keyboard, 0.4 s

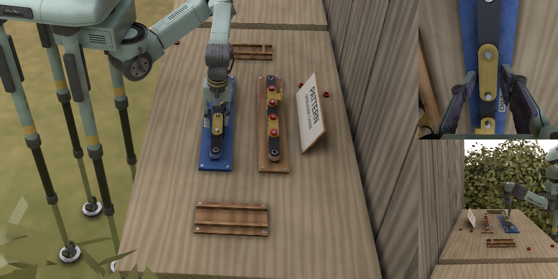R 20 1059 1228, 0 100 0, -100 0 6, 42. Base. Camera 1125, 0 68 73, 100 1 0

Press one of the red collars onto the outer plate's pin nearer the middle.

> d19 r67 w10 e1 x5
